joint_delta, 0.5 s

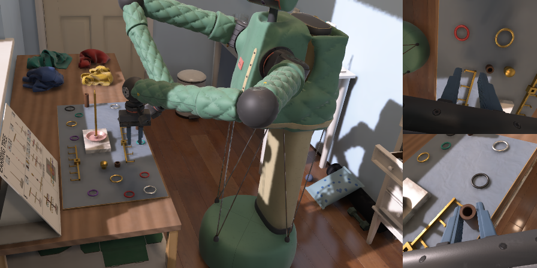R joints 108 12 -127 126 66 -100 -21, 614 -50 73, 54 -54 -64, -71 -71 0, 23. L joints 108 55 -114 118 94 -77 -33, 681 261 132, 0 0 -100, 100 -6 0, 28. Torso joints 617. Base. Camera 933 1677 973, -30 -82 -49, -95 30 8

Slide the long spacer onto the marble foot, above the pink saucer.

R513506511505512496490477 B500500500
